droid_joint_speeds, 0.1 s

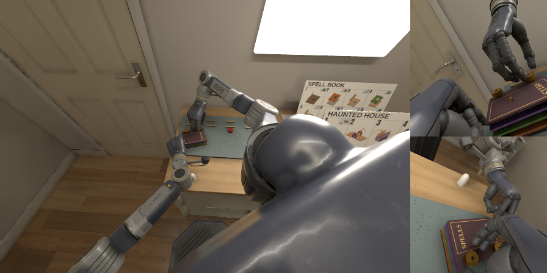R joints 53 69 -72 50 97 -104 -110, 486 -358 81, 0 0 -100, -31 95 0, 38, tips 15 20 124, 24 73 125, 6 73 125, -10 40 66, -21 39 60. L joints -16 34 -69 72 -46 -53 93, 477 -232 54, 54 -37 -76, -73 24 -64, 0, tips 21 -44 80, 18 -46 124, 6 -43 74, -10 -40 66, -22 -39 60. Torso joints 573. Base. Head -41 52. Camera 91 -52 627, 46 -41 -79, -66 -75 0

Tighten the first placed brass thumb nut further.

[-0.02, 0.05, -0.17, -0.07, 0.14, 0.08, -0.08, 0.61, 0.000, 0.000, 0.000, 0.000, 0.000, 0.000, 0.000, 0.000, 0.000, 0.000, 0.000, 0.000, 0.000, 0.000, 0.000, 0.00, 0.00, 0.00, 0.00, 0.00, 0.01, 0.00, 1.00, 0.000, 0.000, 0.000, 0.000, 0.000, 0.000, 0.000, 0.000, 0.000, 0.000, 0.000, 0.000, 0.000, 0.000, 0.000, 0.000, 0.000, 0.000, 0.00, 0.00, 0.00]
